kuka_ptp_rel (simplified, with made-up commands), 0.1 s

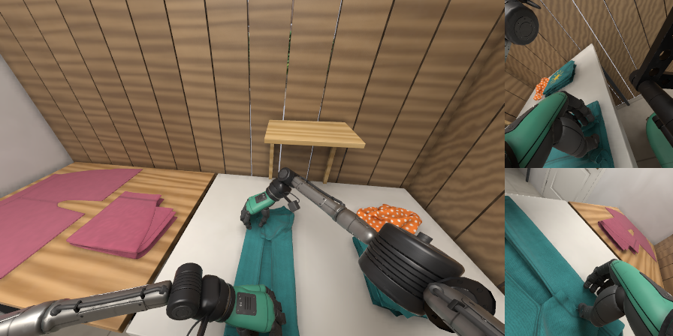R joints 70 0 -65 37 97 -75 -82, 541 73 832, -3 7 -100, -30 95 7, 26, tips 15 26 124, 21 68 125, 4 68 125, -13 68 122, -28 70 110. L joints 30 58 -65 137 55 -44 -14, 256 15 835, 2 -17 -98, -16 97 -17, 23, tips 15 -28 124, 21 -66 125, 4 -66 125, -12 -66 122, -28 -68 109. Torso joints 268. Base. Camera 136 14 1342, 83 13 -54, 15 -99 -1

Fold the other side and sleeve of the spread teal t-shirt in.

R: PTP_REL {A1 -0.65, A2 0.94, A3 0.07, A4 2.77, A5 -0.27, A6 0.95, A7 1.93}
R: GRIP(26.3)
L: PTP_REL {A1 0.01, A2 1.57, A3 0.78, A4 0.89, A5 1.13, A6 0.74, A7 0.01}
L: GRIP(22.3)
